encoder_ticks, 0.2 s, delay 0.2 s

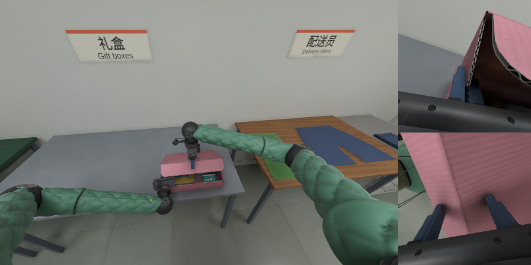R joints 61 30 -74 112 72 -101 -15, 636 -6 218, -11 0 -99, 99 4 -11, 69. L joints 54 44 -108 118 -48 -95 117, 659 166 142, 99 11 5, 11 -99 9, 3. Torso joints 848. Base. Camera 150 -5 819, 78 -6 -62, -8 -100 0
2736,2386,1203,3318,2869,903,1879,69,2662,2551,820,3387,1499,970,3378,3,848,0,0,2048

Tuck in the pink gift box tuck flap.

2736,2386,1202,3317,2867,904,1878,69,2661,2551,822,3387,1502,969,3381,3,848,0,0,2048
